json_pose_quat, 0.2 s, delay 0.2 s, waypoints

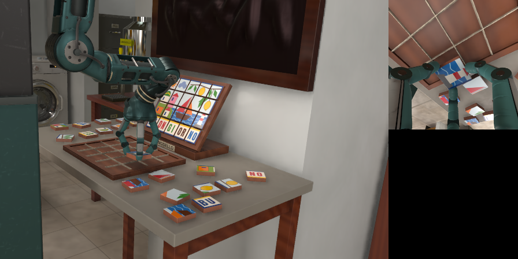R 230 54 854, -4 -7 -100, 62 -78 3, 55, tips 0 -37 152, 28 16 151, -32 19 152. Base. Camera -206 -912 1195, 52 82 -24, 85 -52 6
{"arm": {"position": [0.230, 0.054, 0.854], "rotation": [0.028, 0.944, 0.328, -0.031], "gripper": 0.055, "thumb": [0.000, -0.037, 0.152], "index": [0.028, 0.016, 0.151], "middle": [-0.032, 0.019, 0.152]}, "base": [0.000, 0.000, 0.000]}

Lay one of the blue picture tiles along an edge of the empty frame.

{"arm": {"position": [0.222, 0.058, 0.852], "rotation": [0.027, 0.939, 0.342, -0.035], "gripper": 0.040, "thumb": [0.000, -0.028, 0.150], "index": [0.022, 0.013, 0.149], "middle": [-0.021, 0.010, 0.149]}}
